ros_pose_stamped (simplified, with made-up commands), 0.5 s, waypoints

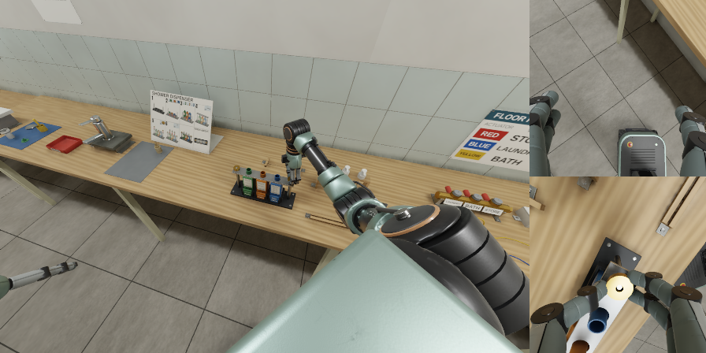R 515 -463 975, -2 0 -100, -93 36 2, 20, tips 0 -19 145, 12 18 146, -12 18 146. L 501 302 1124, 42 -6 -91, -2 -100 5, 126, tips 0 75 145, 12 -74 147, -12 -74 147. Base. Head -35 47. Camera 118 -46 1595, 55 -39 -73, -58 -82 0
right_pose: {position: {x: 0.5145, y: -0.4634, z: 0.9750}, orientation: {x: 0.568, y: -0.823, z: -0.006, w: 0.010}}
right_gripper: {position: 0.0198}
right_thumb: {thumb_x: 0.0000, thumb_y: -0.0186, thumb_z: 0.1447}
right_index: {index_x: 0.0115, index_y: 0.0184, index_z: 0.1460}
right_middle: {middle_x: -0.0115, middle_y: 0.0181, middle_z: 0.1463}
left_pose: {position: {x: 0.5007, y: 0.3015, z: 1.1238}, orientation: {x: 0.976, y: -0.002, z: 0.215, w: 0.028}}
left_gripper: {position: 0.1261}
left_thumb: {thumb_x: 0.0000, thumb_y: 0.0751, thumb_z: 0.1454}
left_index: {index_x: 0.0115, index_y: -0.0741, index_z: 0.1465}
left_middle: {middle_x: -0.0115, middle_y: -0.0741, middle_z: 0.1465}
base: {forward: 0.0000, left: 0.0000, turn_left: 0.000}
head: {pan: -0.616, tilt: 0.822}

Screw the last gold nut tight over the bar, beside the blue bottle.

right_pose: {position: {x: 0.5136, y: -0.4649, z: 0.9739}, orientation: {x: 0.185, y: -0.983, z: -0.010, w: 0.008}}
right_gripper: {position: 0.0050}
right_thumb: {thumb_x: 0.0000, thumb_y: 0.0010, thumb_z: 0.1366}
right_index: {index_x: 0.0115, index_y: 0.0030, index_z: 0.1405}
right_middle: {middle_x: -0.0115, middle_y: 0.0013, middle_z: 0.1403}
left_pose: {position: {x: 0.5008, y: 0.3014, z: 1.1239}, orientation: {x: 0.977, y: -0.002, z: 0.214, w: 0.028}}
